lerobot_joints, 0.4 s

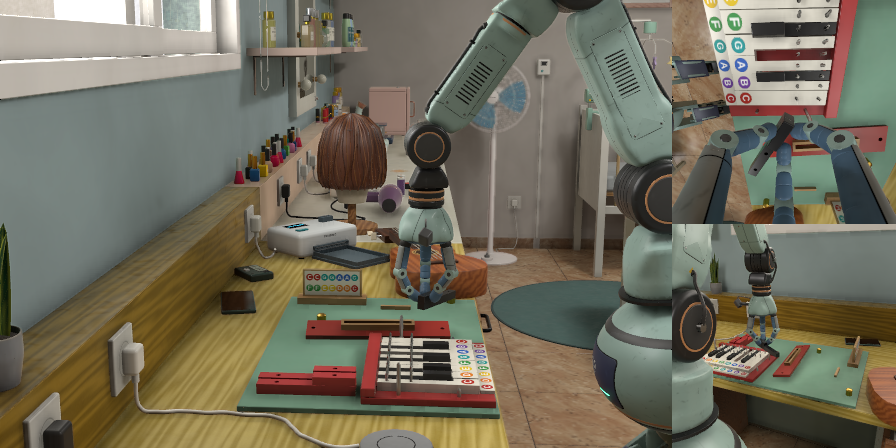R joints -4 8 127 -1 35 36, 343 24 112, 0 0 -100, 85 -52 0, 18, tips 0 -18 146, 15 8 145, -14 8 146. Torso joints 196. Base. Camera 371 1483 521, 8 -98 -20, -100 -8 -1
{"j1.pos": -3.7, "j2.pos": 7.6, "j3.pos": 127.0, "j4.pos": -1.0, "j5.pos": 34.8, "j6.pos": 35.8, "grip.pos": 13, "thumb_x.pos": 0.0, "thumb_y.pos": -17.8, "thumb_z.pos": 146.2, "index_x.pos": 14.7, "index_y.pos": 8.0, "index_z.pos": 145.5, "middle_x.pos": -14.3, "middle_y.pos": 8.2, "middle_z.pos": 146.3, "t1.pos": 196.2, "forward.pos": 0.0, "left.pos": 0.0, "turn_left.pos": 0.0}

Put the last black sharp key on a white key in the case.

{"j1.pos": -8.5, "j2.pos": 7.5, "j3.pos": 127.5, "j4.pos": -2.7, "j5.pos": 34.4, "j6.pos": 5.3, "grip.pos": 2, "thumb_x.pos": 0.0, "thumb_y.pos": -12.6, "thumb_z.pos": 143.9, "index_x.pos": 13.6, "index_y.pos": 4.6, "index_z.pos": 144.3, "middle_x.pos": -13.2, "middle_y.pos": 4.6, "middle_z.pos": 145.3, "t1.pos": 196.2, "forward.pos": -0.1, "left.pos": 0.0, "turn_left.pos": 0.0}
